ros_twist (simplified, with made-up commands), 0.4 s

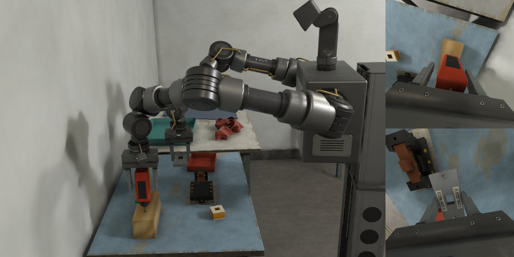R 589 -63 120, -1 0 -100, 99 15 -1, 53. L 641 277 167, 0 0 -100, 99 16 0, 72. Base. Camera 258 1355 749, 18 -93 -33, -98 -17 -5

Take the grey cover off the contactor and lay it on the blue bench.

right_twist: {linear: {x: 0.059, y: -0.049, z: -0.174}, angular: {x: 0.00, y: 0.00, z: 0.00}}
right_gripper: {position: 0.043}
left_twist: {linear: {x: 0.000, y: 0.001, z: 0.137}, angular: {x: 0.00, y: 0.00, z: 0.00}}
left_gripper: {position: 0.072}
cmd_vel: {linear: {x: 0.000, y: 0.000}, angular: {z: 0.000}}
